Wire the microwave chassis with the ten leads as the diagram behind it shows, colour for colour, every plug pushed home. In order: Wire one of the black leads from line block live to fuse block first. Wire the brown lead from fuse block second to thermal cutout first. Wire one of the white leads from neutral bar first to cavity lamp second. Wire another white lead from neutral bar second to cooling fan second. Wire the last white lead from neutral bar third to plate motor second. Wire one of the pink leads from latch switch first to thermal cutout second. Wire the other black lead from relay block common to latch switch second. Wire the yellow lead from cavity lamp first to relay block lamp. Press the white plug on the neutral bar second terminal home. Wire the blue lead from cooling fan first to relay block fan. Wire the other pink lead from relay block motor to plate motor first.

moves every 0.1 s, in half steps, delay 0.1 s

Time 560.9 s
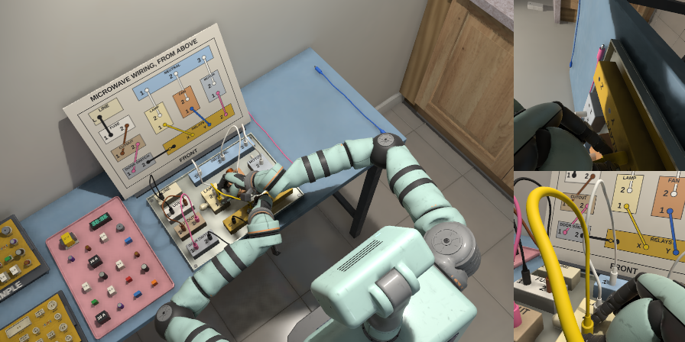C561 R452804397446577466444498583005t514526604i515550606m506537553e561760404 L473805389446578531453502412001t513472604i515453606m505462552e432777306

Ri500501500
hold
Ri500502500m500499503
hold
Rm500500502
hold
R501496497t499501500i499500500m500500502
R500494496t499500500m500500505
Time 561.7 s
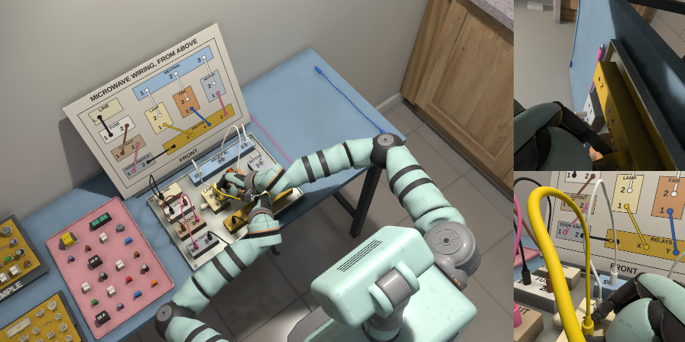C561 R451804397446577466444498583006t514526604i515553606m506537555e561760404 L473805389446578531453502412001t514472604i515453606m505462552e432777306

R500490496
Rm499500504
R501496497i499500499m499500503
hold
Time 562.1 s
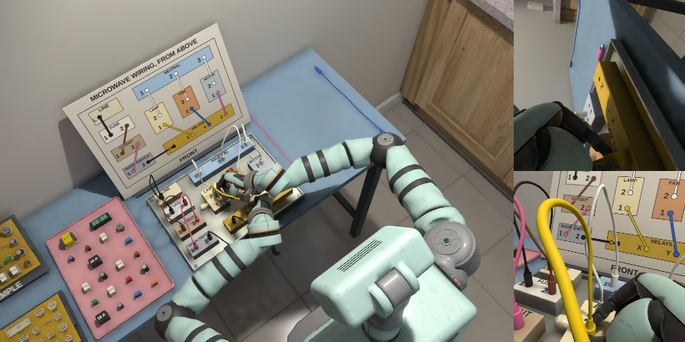C561 R451803396446577466444498583006t513526604i514553606m506537560e561759404 L473805389446578531453502412001t514472604i515453606m505462552e432777306

Ri499500500m500500501
Rt500502500i500498500
Rt499504500i500496500
Rt500504500i501495500 Lt507485495i501514494
Rt500504500i501496500
